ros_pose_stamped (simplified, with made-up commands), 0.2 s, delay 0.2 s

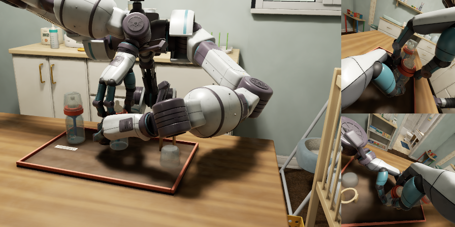R 710 54 121, 0 2 -100, 87 -49 -1, 48, tips 22 23 153, 30 90 154, 5 93 154. L 715 49 53, -76 -28 -58, -34 94 0, 48, tips 22 -21 153, 30 -89 155, 6 -89 155. Camera 1589 299 436, -94 -10 -33, -11 99 2
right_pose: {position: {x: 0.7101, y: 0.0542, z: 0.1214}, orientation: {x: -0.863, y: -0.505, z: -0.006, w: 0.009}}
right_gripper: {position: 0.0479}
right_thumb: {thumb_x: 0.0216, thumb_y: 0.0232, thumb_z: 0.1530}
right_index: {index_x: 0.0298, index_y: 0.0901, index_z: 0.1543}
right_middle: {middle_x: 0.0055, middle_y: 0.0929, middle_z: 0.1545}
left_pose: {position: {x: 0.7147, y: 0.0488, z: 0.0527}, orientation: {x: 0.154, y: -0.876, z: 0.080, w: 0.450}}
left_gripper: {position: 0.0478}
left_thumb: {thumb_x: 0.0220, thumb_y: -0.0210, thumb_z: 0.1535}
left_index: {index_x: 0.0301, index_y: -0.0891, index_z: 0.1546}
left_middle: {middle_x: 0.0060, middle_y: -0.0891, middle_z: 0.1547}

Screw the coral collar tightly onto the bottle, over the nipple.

right_pose: {position: {x: 0.7125, y: 0.0516, z: 0.1205}, orientation: {x: -0.982, y: -0.188, z: -0.003, w: 0.004}}
right_gripper: {position: 0.0333}
right_thumb: {thumb_x: 0.0244, thumb_y: 0.0587, thumb_z: 0.1439}
right_index: {index_x: 0.0291, index_y: 0.0685, index_z: 0.1493}
right_middle: {middle_x: 0.0065, middle_y: 0.0792, middle_z: 0.1514}
left_pose: {position: {x: 0.7151, y: 0.0490, z: 0.0524}, orientation: {x: 0.154, y: -0.876, z: 0.082, w: 0.450}}
left_gripper: {position: 0.0333}
left_thumb: {thumb_x: 0.0246, thumb_y: -0.0530, thumb_z: 0.1464}
left_index: {index_x: 0.0290, index_y: -0.0682, index_z: 0.1493}
left_middle: {middle_x: 0.0064, middle_y: -0.0789, middle_z: 0.1521}
